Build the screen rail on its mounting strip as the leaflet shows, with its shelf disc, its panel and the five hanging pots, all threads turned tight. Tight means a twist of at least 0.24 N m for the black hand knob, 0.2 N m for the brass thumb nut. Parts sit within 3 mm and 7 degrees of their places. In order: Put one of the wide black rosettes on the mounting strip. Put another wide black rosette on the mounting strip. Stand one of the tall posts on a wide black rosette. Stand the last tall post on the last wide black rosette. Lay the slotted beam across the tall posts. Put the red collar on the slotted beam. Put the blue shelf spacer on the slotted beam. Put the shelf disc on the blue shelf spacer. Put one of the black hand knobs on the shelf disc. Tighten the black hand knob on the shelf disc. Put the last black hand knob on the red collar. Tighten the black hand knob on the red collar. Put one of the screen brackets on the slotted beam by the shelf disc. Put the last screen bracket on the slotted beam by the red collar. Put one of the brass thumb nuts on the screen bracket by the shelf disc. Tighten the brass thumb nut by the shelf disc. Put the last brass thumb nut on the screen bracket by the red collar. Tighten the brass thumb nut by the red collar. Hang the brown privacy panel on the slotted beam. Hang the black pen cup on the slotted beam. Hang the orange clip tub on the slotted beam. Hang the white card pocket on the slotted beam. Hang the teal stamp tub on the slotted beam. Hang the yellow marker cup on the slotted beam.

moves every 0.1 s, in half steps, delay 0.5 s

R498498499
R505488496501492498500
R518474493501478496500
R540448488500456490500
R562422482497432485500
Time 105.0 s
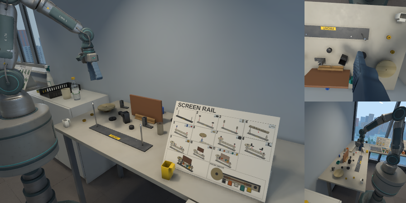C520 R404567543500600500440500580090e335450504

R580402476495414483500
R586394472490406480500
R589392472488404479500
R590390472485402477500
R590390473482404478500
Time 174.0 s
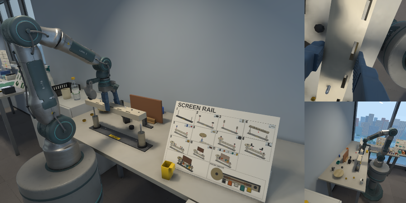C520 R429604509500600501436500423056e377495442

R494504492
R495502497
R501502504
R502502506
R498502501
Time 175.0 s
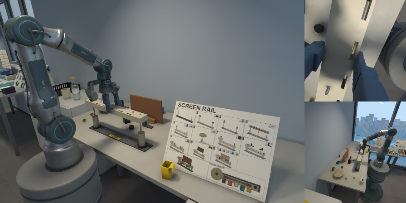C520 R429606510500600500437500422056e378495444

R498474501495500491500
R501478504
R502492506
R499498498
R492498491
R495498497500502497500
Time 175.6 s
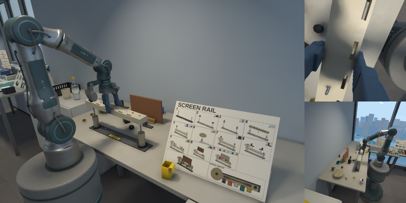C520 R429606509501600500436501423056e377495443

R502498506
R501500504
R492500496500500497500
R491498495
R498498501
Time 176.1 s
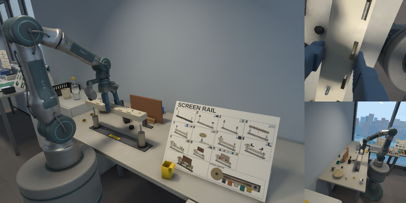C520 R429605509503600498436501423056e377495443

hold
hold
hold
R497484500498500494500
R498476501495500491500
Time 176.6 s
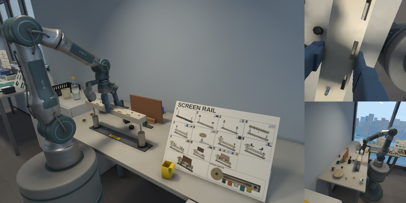C520 R429606509504600499435501424056e377495443

R502478506
R504490507
R499498498502500499500
R491498489502502499500
R493498495
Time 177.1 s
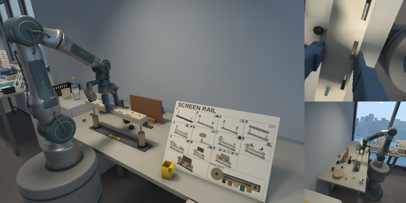C520 R429606509505600497436501423056e377495443

R504498507
R500498506
R491498495
R493498498
R505498509
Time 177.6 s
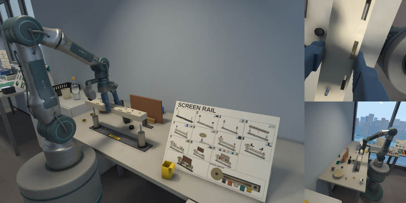C520 R429605509507600496436501423056e377495442

R505498509
R496498501
R492496496
R493494498
hold
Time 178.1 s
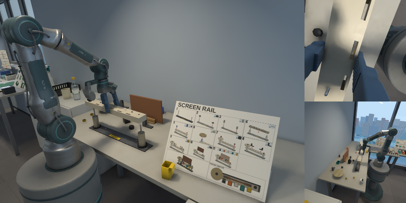C520 R429606509507600496436501423056e378495443

hold
R498488501499498496500
R498482501498498494500
R502484506
R504492507
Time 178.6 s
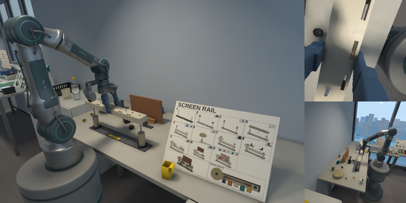C520 R429607509507600496436501423056e378495444

R496496498502500499500
R488494489
R493494495
R505494509
R500496506
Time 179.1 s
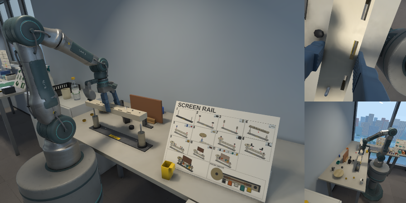C520 R430605509509599494437501422056e378495443

R488496495
R493496498
R505496509
R504496505
R491494489
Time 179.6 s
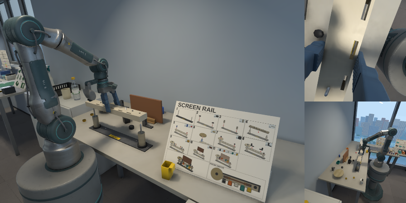C520 R430606510509599494437501422056e378495444

R490494490
R498494501
R504496507
hold
hold
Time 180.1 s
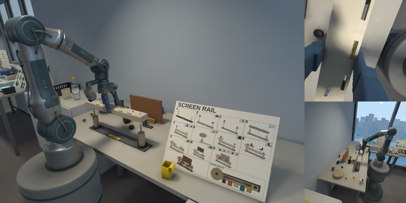C520 R429607509509599494436501423056e378495443

hold
R498502501
R498512501
R497518500
R497516500
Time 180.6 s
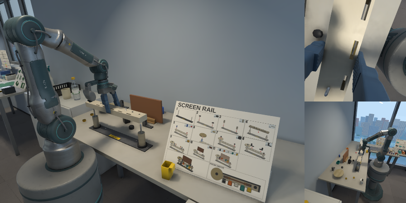C520 R429607509509599494436501423056e378495444

R498512504500498497500
R499508506
R496506501
R494508499503502500500
R496508501502500499500
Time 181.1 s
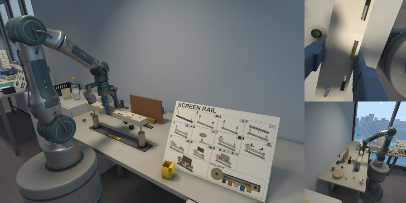C520 R429610509509599494436501423056e379495445

R500504503502498499500
R497504503
R494504499500502500500
R496504501502500499500
R501506504500496500500
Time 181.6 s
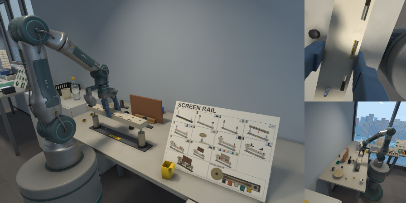C520 R429614509510599494436501423056e381495447

R498508501501498502500
R496508498501502502500
R496506498
R497506500503500500500
R498500501
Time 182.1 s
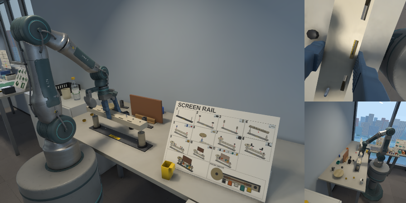C520 R429616509511599493436502423056e382495449

hold
hold
R498496501
R497500503
R496508501
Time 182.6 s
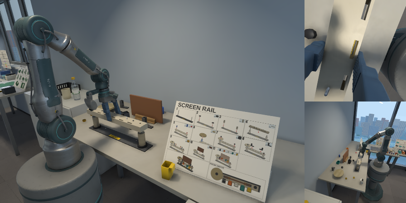C520 R429620509510599493436501423056e383495451

R496514501500498497500
R496518501
R497520503500500500510
R497514500501500502508
hold
R497488497
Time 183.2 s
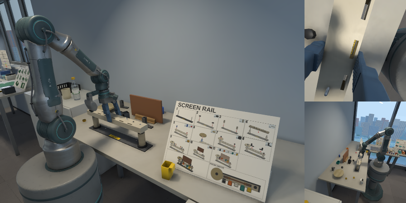C520 R429622509510599493436501423056e384495452

R496474495
R499454496
R506440495
R531436490498504501500
R558442483498506504475
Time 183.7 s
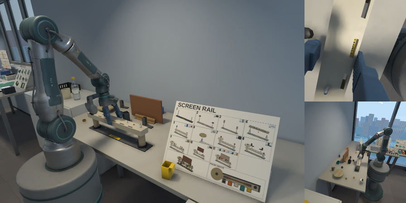C520 R428625509510599493437501423064e386495456

R593456477499508508500
R616466469499510508500
R628476466500512508500
R629478465498512507500
R631480465497512508500
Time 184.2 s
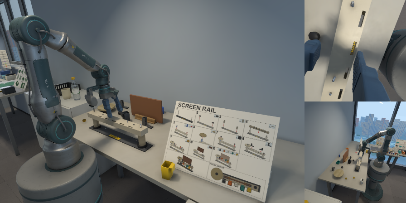C520 R434611507509599493435500424064e381495448

R630480465496512507500
R631482466496512507500
R630482466496512507500
R629486466496512507500
R625494468498512506500
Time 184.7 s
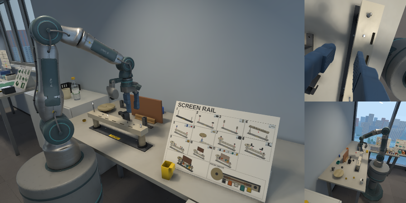C520 R463605500500600492429494430039e392496456

R608522472496510505500
R587554477496508505500
R556592486
R530616492
R512624496498502499500
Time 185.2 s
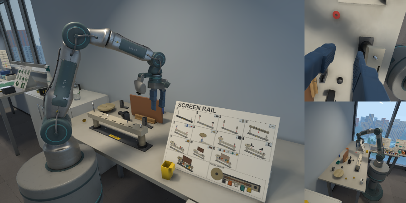C520 R500601491489599491422486439039e422504465

R508616498
R504586501
R500550500
R497518501
R497504501
